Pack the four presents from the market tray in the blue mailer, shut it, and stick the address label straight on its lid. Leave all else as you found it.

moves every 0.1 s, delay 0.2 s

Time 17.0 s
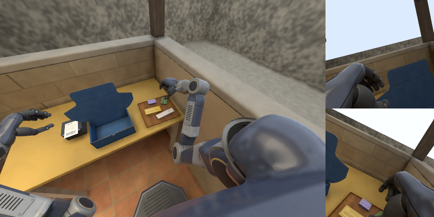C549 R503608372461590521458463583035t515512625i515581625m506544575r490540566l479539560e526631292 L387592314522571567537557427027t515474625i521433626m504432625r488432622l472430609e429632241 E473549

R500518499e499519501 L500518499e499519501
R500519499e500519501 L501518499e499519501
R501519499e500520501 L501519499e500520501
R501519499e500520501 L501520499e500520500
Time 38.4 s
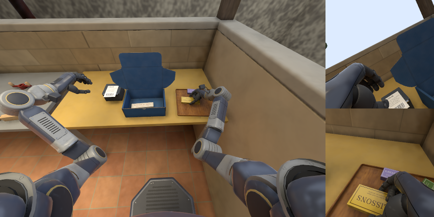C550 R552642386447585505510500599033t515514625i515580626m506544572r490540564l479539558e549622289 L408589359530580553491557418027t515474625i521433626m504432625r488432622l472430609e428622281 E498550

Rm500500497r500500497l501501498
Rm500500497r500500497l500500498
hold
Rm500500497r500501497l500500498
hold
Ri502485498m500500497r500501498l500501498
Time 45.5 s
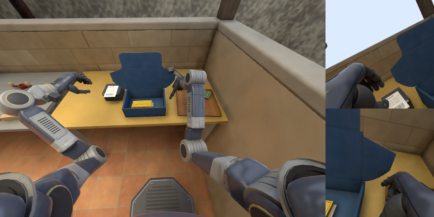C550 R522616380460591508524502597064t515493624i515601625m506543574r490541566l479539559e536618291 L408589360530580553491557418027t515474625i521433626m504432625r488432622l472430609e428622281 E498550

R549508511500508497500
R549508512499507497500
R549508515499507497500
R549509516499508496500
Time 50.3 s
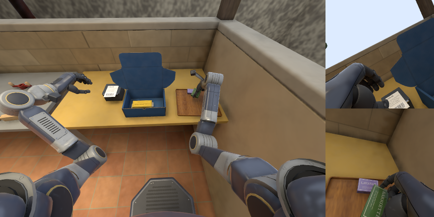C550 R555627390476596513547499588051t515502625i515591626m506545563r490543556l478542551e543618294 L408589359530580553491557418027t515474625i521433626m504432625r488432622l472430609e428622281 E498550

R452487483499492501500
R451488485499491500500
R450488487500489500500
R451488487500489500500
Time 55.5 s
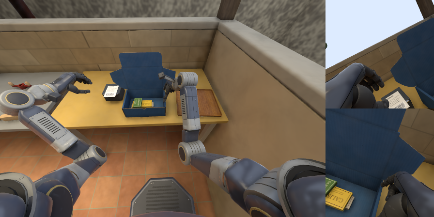C550 R511617376461592502503499600062t515495625i515599626m506544574r490540566l479539560e535620289 L408589360530580553491557418027t515474625i521433626m504432625r488432622l472430609e428622282 E498550

R547507521500502504500
R543507526500502504500
R541508529501502503500
R540509531501503503500
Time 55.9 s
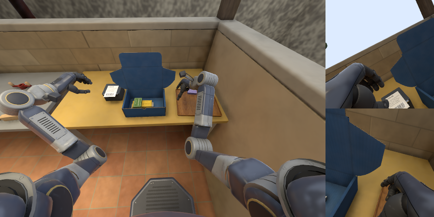C550 R531620385455589503506500600062t515495625i515599626m506544574r490540566l479539560e542617295 L408589360530580553491557418027t515474625i521433626m504432625r488432622l472430609e428622282 E498550

R538509533500503504500
R537509533500502503500
R536510531501502503500
R530511525501503502500
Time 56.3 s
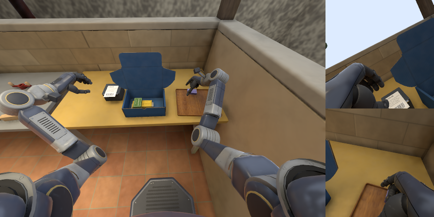C550 R549625399450587504509501600062t515495625i515599626m506544574r490540566l479539560e551608304 L408589359530580553491557418027t515474625i521433626m504432625r488432622l472430609e428622281 E498550

R521510518501502502500
R512508510
R506505504
R502502501
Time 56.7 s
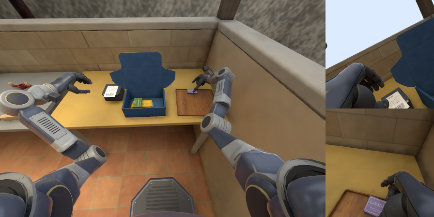C550 R560629409447585506511501599062t515495625i515599626m506544574r490540566l479539560e558600309 L408589359530580553491557418027t515474625i521433626m504432625r488432622l472430609e427622281 E498550

hold
hold
hold
Rt500501500i501497500
Rt500509500i501489500
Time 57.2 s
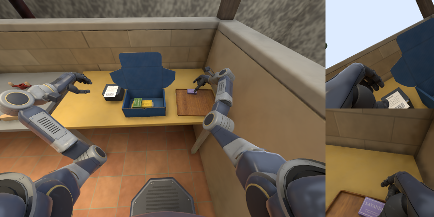C550 R561631410447585506512500599062t515495625i515599626m506544574r490540566l479539560e559600310 L408589359530580553491557418027t515474625i521433626m504432625r488432622l472430609e428622281 E498550

R499500498t500509499
Rt500508499i500491499
Rt500508499i500490499
Rt499510500i499496500
Rt500504500i500496500
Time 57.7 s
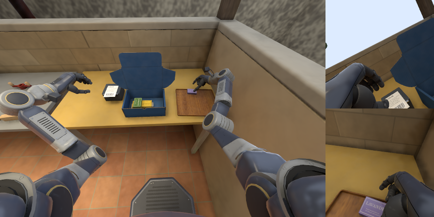C550 R561631410447585506512500599045t515505624i515586625m506544574r490540566l479539560e558600309 L408589359530580553491557418027t515474625i521433626m504432625r488432622l472430609e428622281 E498550

Rt500504500i500498500
Rt500501500i500497500
Rt500507500i500492500m500500498r500500498l500500498
Rt500501500i500499500m500500501r500500499l500501500
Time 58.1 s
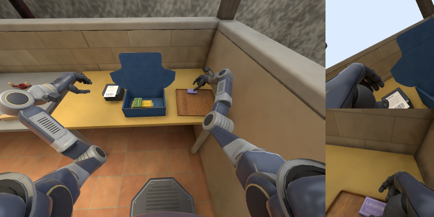C550 R561631410447585506512500599034t515512624i515580625m506544574r490540566l479539560e558600309 L408589359530580553491557418027t515474625i521433626m504432625r488432622l472430609e428622281 E498550

Ri500502500m500500501r500500501l500500501
Rt500498500r500500501l500500501
R500500499
hold
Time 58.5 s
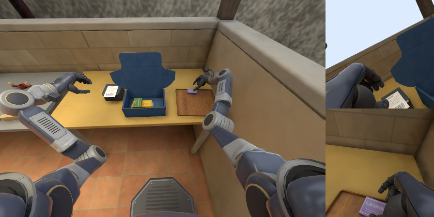C550 R561631410447585506512500599033t515514624i515579625m506544574r490540566l479539560e558600309 L408589359530580553491557418027t515474625i521433626m504432625r488432622l472430609e428622281 E498550

hold
R500499498
R499500498
R498502498
R496508499
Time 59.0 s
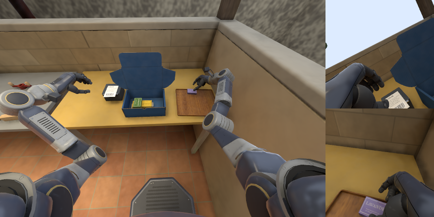C550 R561631410447585506512500599033t515514624i515579625m506544574r490540566l478539560e558601309 L408589359530580553491557418027t515474625i521433626m504432625r488432622l472430609e428622281 E498550

R494514500
R495517499
R498515498
R500510498
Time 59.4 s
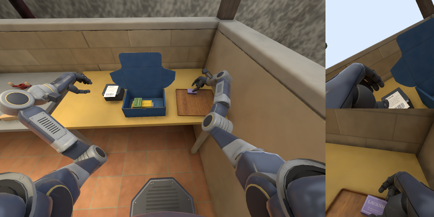C550 R559636410447585506512500599033t515514624i515579625m506544574r490540566l478539560e557602308 L408589359530580553491557418027t515474625i521433626m504432625r488432622l472430609e428622281 E498550

R501505497
R500503495
R499501493
R499500492
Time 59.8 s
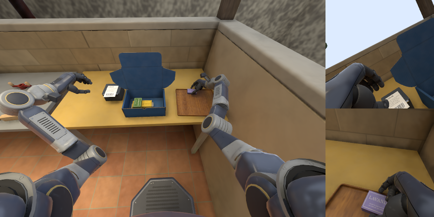C550 R559640409447585506512500599033t515514624i515579625m506544574r490540566l478539560e557604307 L408589359530580553491557418027t515474625i521433626m504432625r488432622l472430609e428622281 E498550

R499501492
R500502495
R500502498
R500503499
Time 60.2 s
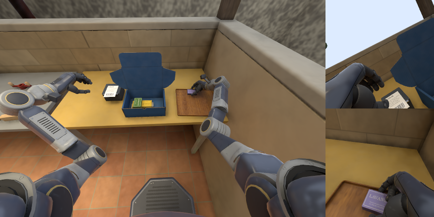C550 R558641407447585506512500599033t515514624i515580625m506544574r490540566l478539560e556606305 L408589359530580553491557418027t515474625i521433626m504432625r488432622l472430609e428622281 E498550

hold
hold
hold
Rt500506500i500495500
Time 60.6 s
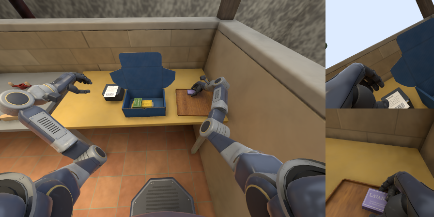C550 R558642407447585506512500599033t515514624i515580625m506544574r490540566l478539560e556607305 L408589359530580553491557418027t515474625i521433626m504432625r488432622l472430609e428622281 E498550

hold
R501500499i500495500
Rt500501500i500499500
Rt500505499i500494499m500500499r500500499l501500499
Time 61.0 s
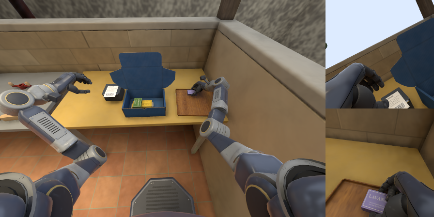C550 R558642407447585506512500599027t515518625i515576625m506544574r490540566l478539560e556607305 L408589359530580553491557418027t515474625i521433626m504432625r488432622l472430609e428622281 E498550

R500499499t501511498i501489498m500500497r500500497l501500497
Rt501515497i502486497
Rm500500497r500500497l501500497
Ri501486498m500500497r500500497l501500497
Rm500500497
Rm500500497r500500497l500500498
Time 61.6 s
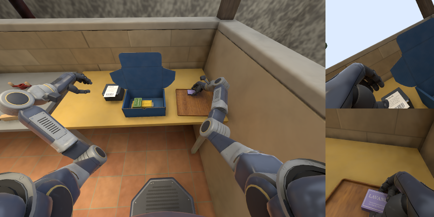C550 R558642407447585506512500599025t515519624i516575625m506544570r490540562l479539556e556607305 L408589359530580553491557418027t515474625i521433626m504432625r488432622l472430609e428622281 E498550

hold
Rm500500497r500501497l500500498
R500498499
R500496499m500500497l500501498
R499491498
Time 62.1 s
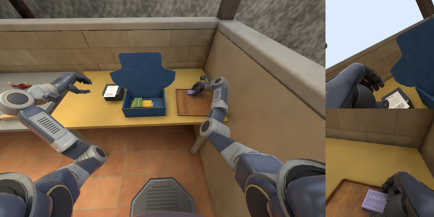C550 R558642407447585506512500599025t515519624i515575625m506544566r490540558l479539553e556606305 L408589359530580553491557418027t515474625i521433626m504432625r488432622l472430609e428622281 E498550

R496485496m500501498r500501499l500501499
R489480492
R482477487
R473476482i502485497r499501499l500501499
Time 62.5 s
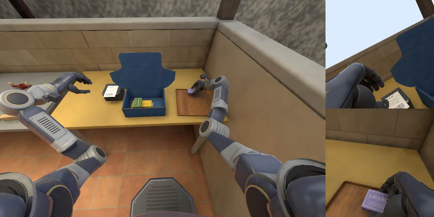C550 R557637406447585506512500599026t515519624i515575625m506545564r490541557l479540552e554608304 L408589359530580553491557418027t515474625i521433626m504432625r488432622l472430609e427622281 E498550

R466478478500499500500e478511488
R463480475e477511487
R462480475
R461482475499498500500
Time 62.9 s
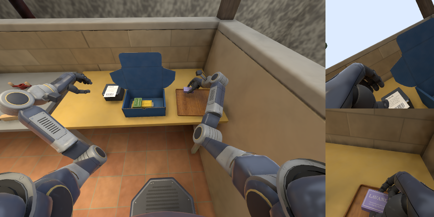C550 R544628398448585506511500599026t515519624i515575625m506545563r490542556l478541551e545614299 L408589359530580553491557418027t515474625i521433626m504432625r488432622l472430609e428622281 E498550

R460483475
R460485475500498500500
R459487475500496500500
R459490475500496500500
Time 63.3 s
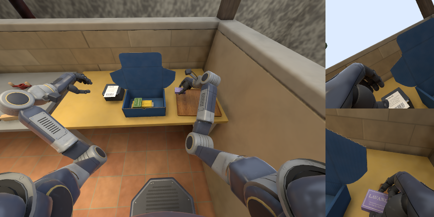C550 R526620387448585505510500600026t515519624i515575625m506545563r490542556l478541551e537618292 L408589359530580553491557418027t515474625i521433626m504432625r488432622l472430609e428622281 E498550

R458491476500496500500
R458495479499495500500
R458499484499495500500
R457504490500496500500
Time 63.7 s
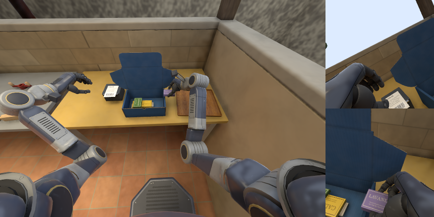C550 R507616377448586502504499600026t515519624i515575625m506545563r490542556l478541551e532620287 L408589359530580553491557418027t515474625i521433626m504432625r488432622l472430609e428622281 E498550

R457510497500497500500
R460516502500497500500
R465520505
R475522505
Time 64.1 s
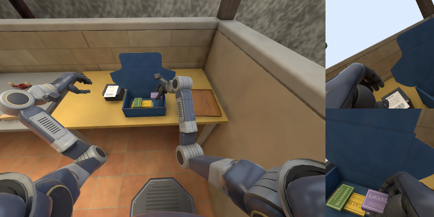C550 R488619374449586499498500600026t515519624i515575625m506545563r490542556l478541551e528620285 L409589360530580553491557418027t515474625i521433626m504432625r488432622l472430609e428622281 E498550

R485522503500499501500
R492520501
R498515500501500500500
R501510499
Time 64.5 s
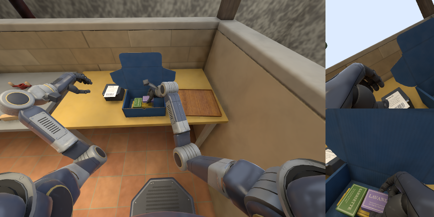C550 R477629376448586497496501600026t515519624i515575625m506545563r490542556l478541551e527620283 L409589359530580553491557418027t515474625i521433626m504432625r488432622l472430609e428622281 E498550

R502505499
hold
R501500499
hold
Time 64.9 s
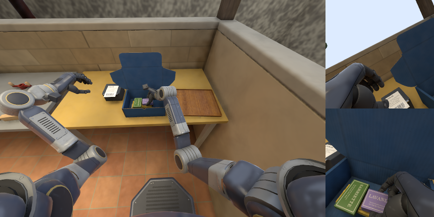C550 R477633376449586498496500600026t515519624i515575625m506545563r490542556l478541551e527621282 L409589359530580553491557418027t515474625i521433626m504432625r488432622l472430609e428622281 E498550

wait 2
Rt500507499i501493499 Lt500498499i500501499m500501500r500501500l500501500
Rt499500500i500499500
Rt500499500i500502500 Lt500499500
Rt500498500i500503500
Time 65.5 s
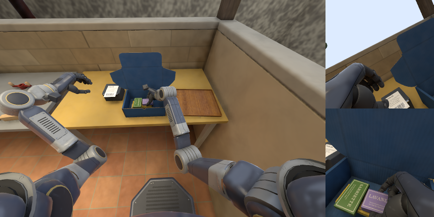C550 R477634376449586498496500600027t515518624i515575625m506545563r490542556l478541551e527621282 L409589359530580553491557418024t515473624i521434625m504433625r488433622l472430609e428622281 E498550

Rt501497500i500504500
Rt500494500i500505500m500499503r500499502l500499501
Rm500499506r501497503l501498505
Rm500500506r500499506l500499504
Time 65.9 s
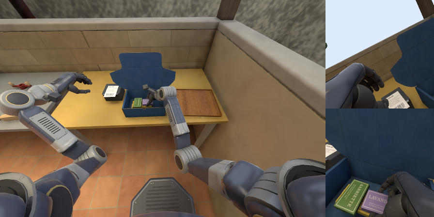C550 R477634376449586498496500600033t515514624i515580625m506545564r490542556l478541551e527621282 L409589360530580553491557418024t515473625i521434625m504433625r488433622l472431609e428622281 E498550

Rm500500506r500500504l500499503
Rm500500505r500499503l501499504
Rr500500502l501499504
Rm500500502r500500502
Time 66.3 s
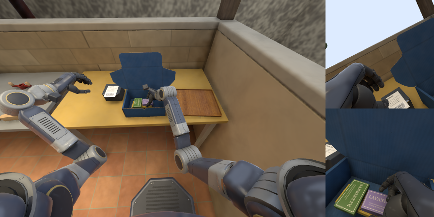C550 R477634376449586498496500600037t515511624i515582625m506544572r490540562l478539556e527621282 L409589360530580553491557418024t515473625i521434625m504433625r488433622l472431609e428622281 E498550

Rr500500502
Rr500500502l500500501
R501498499r500500502 L502498500
R501496499 L504496501499499500500
R501492499 L510492505498499500500
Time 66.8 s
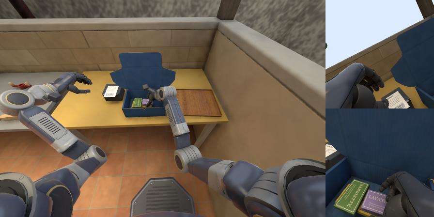C550 R477633376449586498496500600037t515511624i515582625m506544574r490540565l479539559e527621282 L409589360530580553492557418024t515473625i521434625m504433625r488433622l472431609e428622282 E498550

R501487499 L516486510497499500500
R503482497502500500500 L523480515495498500500
R505480494503500499500 L530474519494497500500
R506479490505501497500 L534471521493496501500
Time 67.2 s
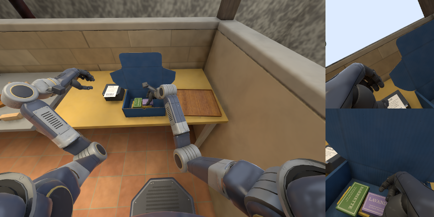C550 R477628375449586499496499600037t515511624i515582625m506544574r490540566l479539559e527621283 L415584364529582549493553415024t515473625i521434625m504433625r488433622l472431609e428618287 E498550

R508479486508501497500 L535470522492496501500
R510481483510501496500 L534469523493496500500
R511484481512501495500 L534469523493497500500
R512488480513501495500 L535470522493497500500
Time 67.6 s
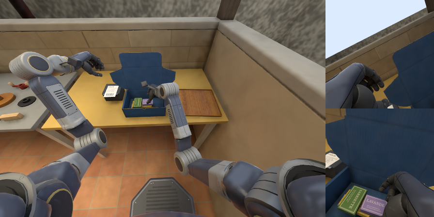C550 R481619370453588510497488599037t515511624i515582625m506544574r490540566l479539559e528623279 L430571374526588541498542409024t515473625i521434625m504433625r488433622l472431609e430606299 E498550

R512492480513501495500 L535472522493496500500
R512496480512501495500 L536476523494497501500
R514501479512502495500 L537483524496498501500
R513504479511501495500 L536491523498498500500
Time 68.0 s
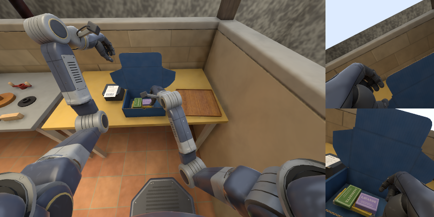C550 R486616362461588528497468595037t515511624i515582625m506544574r490540566l479539559e534630269 L445559384524592531502532405024t515473625i521434625m504433625r488433622l472431609e435590310 E498550

R511507482508500496500 L532497520499499500500
R508507487506501498500 L525501515
R505506491504501499500 L516502510
R502503495502500499500 L508501505
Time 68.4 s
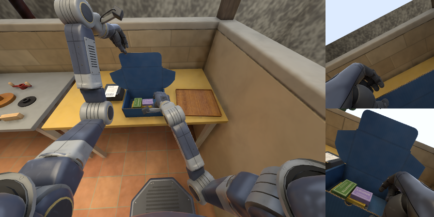C550 R491618355467585541497456590037t515511624i515582625m506544574r490540566l479539559e542634258 L459558394523593529504529404024t515473625i521434625m504433625r488433622l472431609e442583314 E498550

R501501498 L503500501
hold
hold
R500502499t500504500i500496500 L500502498t500497500i500502501m500503500r500503500l500503500
R500505500t500512500i500488500 L500505497t500495499i500501500m500501500
